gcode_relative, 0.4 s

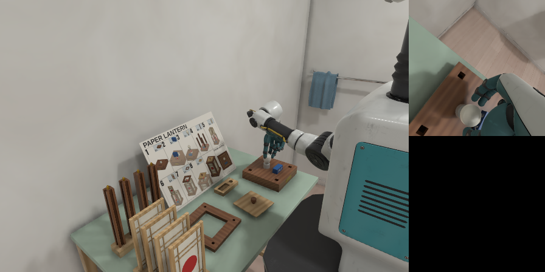R 478 -533 101, -2 36 -93, 2 -93 -36, 44, tips 15 17 124, 23 76 125, 6 76 125, -10 40 66, -22 39 59. Base. Camera -28 454 714, 60 -67 -43, -76 -65 -4

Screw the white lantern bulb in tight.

G91 G1 X4.3 Y2.2 Z0.1 A0.0 B-0.3 C48.6 S43.4
